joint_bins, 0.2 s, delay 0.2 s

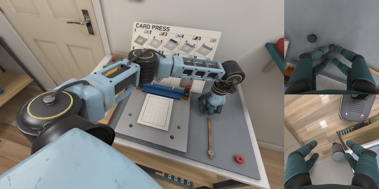R joints 143 91 -133 133 97 -98 -54, 336 -325 152, 0 1 -100, -13 99 1, 70, tips 19 -43 131, 19 43 131, -19 43 131, -19 -43 131. L joints 79 20 -87 68 -99 85 -71, 556 92 26, 0 -1 -100, -50 -87 1, 14, tips 19 16 131, 19 -13 130, -19 -11 129, -19 11 129. Torso joints 639. Base. Head 47 50. Camera 105 55 535, 44 47 -77, 73 -68 0

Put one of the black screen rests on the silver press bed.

128 129 128 128 128 128 128 160 128 128 128 128 128 128 128 128 128 128 128 128 132 134 131 142 130 134 149 0 128 128 128 128 128 128 128 128 128 128 128 128 128 128 128 128 128 128
